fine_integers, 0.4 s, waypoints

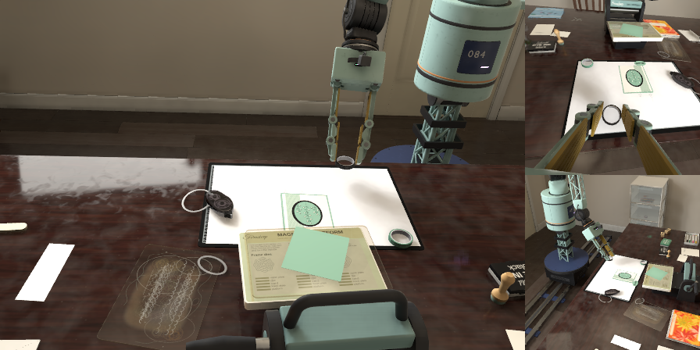R 743 -575 68, 61 -13 -78, -21 -98 0, 47. Base. Camera 1682 -832 644, -82 5 -57, 3 100 4
74340,-57486,6825,28858,-3000,10154,4655,0,0,0

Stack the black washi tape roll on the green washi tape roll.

87406,-53119,10472,28735,-3413,10007,4608,-10,-15,0
